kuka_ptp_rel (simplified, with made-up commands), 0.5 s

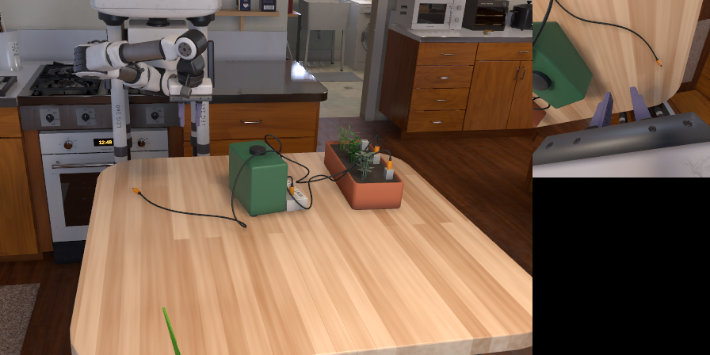R joints 41 109 -76 93 -59 110 -122, 690 69 245, -22 -1 -98, 2 -100 1, 31. Torso joints 677. Base. Camera 2193 -27 737, -90 19 -40, 19 98 4

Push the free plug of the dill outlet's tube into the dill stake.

PTP_REL {A1 6.89, A2 -0.12, A3 -13.48, A4 2.89, A5 2.50, A6 1.49, A7 -21.65}
SET_torso({t1 -0.8})
